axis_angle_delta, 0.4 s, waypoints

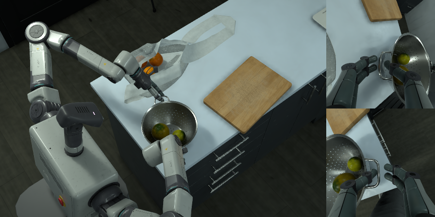R 423 -171 120, 49 6 -87, -35 -90 -26, 15, tips 0 -16 146, 12 16 147, -12 16 147. L 532 105 122, 31 -58 -75, -32 -81 50, 14, tips 0 16 145, 12 -15 147, -12 -15 147. Camera -11 -750 1722, 28 43 -86, 80 -59 -4

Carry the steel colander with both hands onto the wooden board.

right position: 0.3 0.4 -0.3; rotation: -0.77 -0.63 -0.09 0.1; gripper: 0.5; thumb: 0.0 0.7 -0.2; index: 0.0 -0.5 -0.1; middle: 0.0 -0.5 -0.1
left position: -0.1 -0.5 -0.3; rotation: -0.89 -0.29 0.35 0.1; gripper: 0.0; thumb: 0.0 -1.4 -0.6; index: 0.0 1.1 -0.4; middle: 0.0 1.2 -0.4
